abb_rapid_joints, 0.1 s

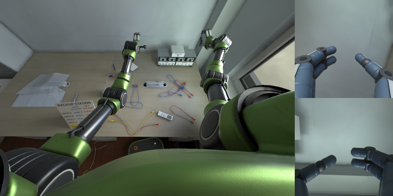R joints 38 56 43 30 -59 -50, 838 -642 1253, 100 4 -2, 1 12 99, 25, tips 0 -22 129, 12 21 130, -12 20 131. L joints -23 50 55 -4 -55 5, 896 -111 1260, 95 -32 0, 0 0 -100, 37, tips 0 32 146, 12 -23 147, -12 -22 147. Torso joints 749. Base. Head -12 62. Camera 100 -17 1735, 46 -10 -88, -21 -98 0
T_ROB_R: MoveAbsJ [38.3,56.1,43.3,30.4,-59.2,-50.2], vmax, fine, tool0;
T_ROB_R: g_MoveTo 25.5;
T_ROB_R: Set_thumb [0.0,-22.1,129.2];
T_ROB_R: Set_index [11.5,20.7,130.2];
T_ROB_R: Set_middle [-11.5,20.3,130.9];
T_ROB_L: MoveAbsJ [-23.2,50.2,55.1,-4.3,-55.0,5.1], vmax, fine, tool0;
T_ROB_L: g_MoveTo 37.3;
T_ROB_L: Set_thumb [0.0,31.6,146.1];
T_ROB_L: Set_index [11.5,-23.3,146.9];
T_ROB_L: Set_middle [-11.5,-22.2,146.9];
Set_torso [748.6];
Set_base [0.0,0.0,0.0];
Set_head [-12.1,61.9];

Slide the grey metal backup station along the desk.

T_ROB_R: MoveAbsJ [38.6,58.4,39.8,31.8,-58.0,-50.6], vmax, fine, tool0;
T_ROB_R: g_MoveTo 26.2;
T_ROB_R: Set_thumb [0.0,-22.4,129.2];
T_ROB_R: Set_index [11.5,21.4,130.1];
T_ROB_R: Set_middle [-11.5,20.2,130.2];
T_ROB_L: g_MoveTo 26.7;
T_ROB_L: Set_thumb [0.0,25.7,146.1];
T_ROB_L: Set_index [11.5,-17.3,146.9];
T_ROB_L: Set_middle [-11.5,-16.2,146.9];
Set_base [-0.1,0.1,0.0];
Set_head [-12.2,61.9];
